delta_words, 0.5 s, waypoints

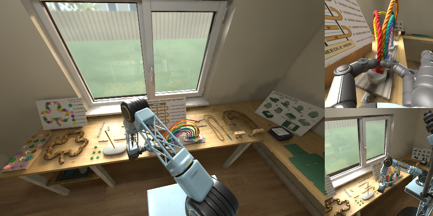R 10 840 555, 88 6 47, 47 0 -88, 4, tips 0 -14 158, 30 116 164, 0 13 163, -30 116 164. Base. Camera 906, 0 64 76, 100 0 0

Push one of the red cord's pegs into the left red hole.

R left 1 down 1 near 1 tipaway 0 open 25t500487500i500509492m500512497r500509492
